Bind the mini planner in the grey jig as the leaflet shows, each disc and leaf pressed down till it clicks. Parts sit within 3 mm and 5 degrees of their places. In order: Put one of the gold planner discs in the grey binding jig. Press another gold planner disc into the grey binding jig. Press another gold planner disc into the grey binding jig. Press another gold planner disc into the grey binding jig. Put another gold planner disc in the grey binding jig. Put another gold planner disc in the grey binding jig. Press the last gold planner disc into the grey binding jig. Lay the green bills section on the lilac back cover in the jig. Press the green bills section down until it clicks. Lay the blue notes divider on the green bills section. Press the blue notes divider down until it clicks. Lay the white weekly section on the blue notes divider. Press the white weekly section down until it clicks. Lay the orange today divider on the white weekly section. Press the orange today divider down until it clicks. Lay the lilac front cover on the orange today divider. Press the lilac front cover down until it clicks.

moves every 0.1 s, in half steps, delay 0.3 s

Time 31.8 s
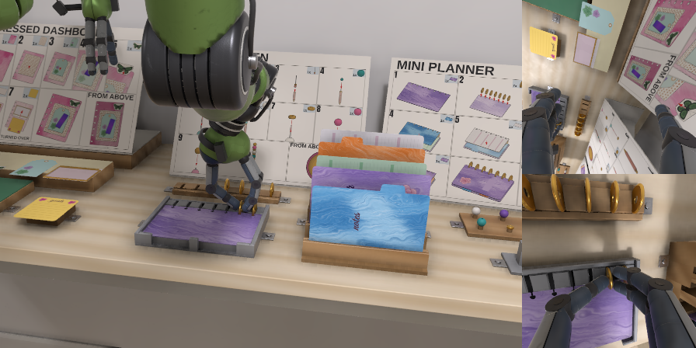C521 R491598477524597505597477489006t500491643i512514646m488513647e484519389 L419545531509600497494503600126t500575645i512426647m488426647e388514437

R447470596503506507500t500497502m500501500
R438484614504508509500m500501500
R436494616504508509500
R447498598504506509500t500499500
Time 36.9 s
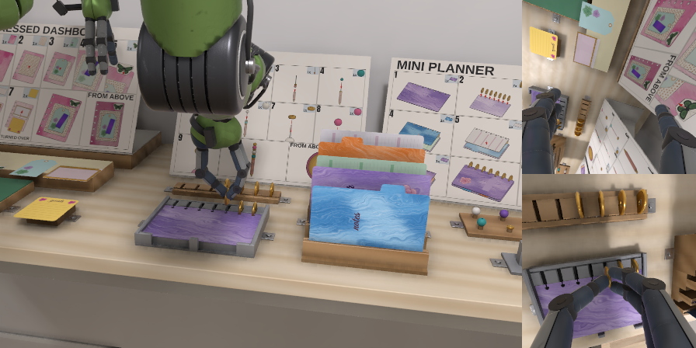C521 R486592477517598506597484482000t500493644i512507646m488508646e483520386 L419545531509600497494503600126t500575645i512426647m488426647e388514437

R500500498500498498500t500525484i500476486
R500502498499496494500
R498510500496494491500
R498520500496494491500
R498530500497494493500
R500534498
R500534498
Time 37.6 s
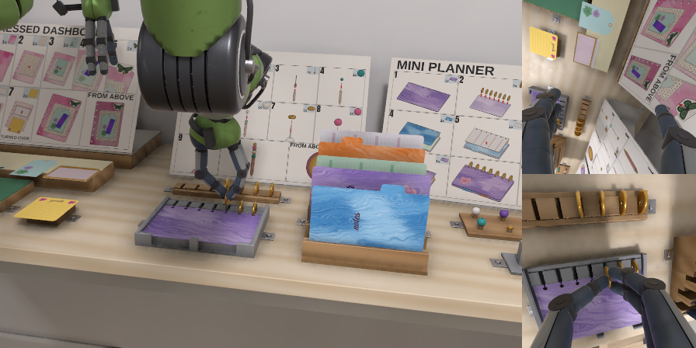C521 R485592478519598505597482484000t500492644i512507646m488507646e483520387 L419545531509600497494503600126t500575645i512426647m488426647e388514437

R502528498
R502522498
R504522497
R504522497500500500500t500526484i500477488
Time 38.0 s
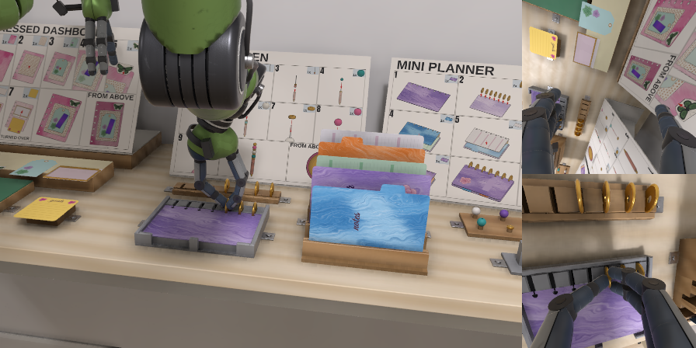C521 R485597478522597504597478487000t500493644i512507646m488507646e483519389 L419545532509600497494503600126t500575645i512426647m488426647e388514437

R504520497
R503512495
R503502495
R501494496
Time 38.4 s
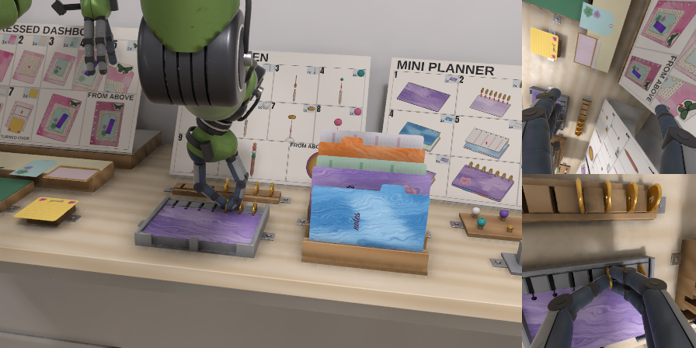C521 R485598478523597505597478487000t500494643i512508646m488508646e483519390 L419545531509600497494503600126t500575645i512426647m488426647e388513437

R501488496
R501488496
hold
R500492498
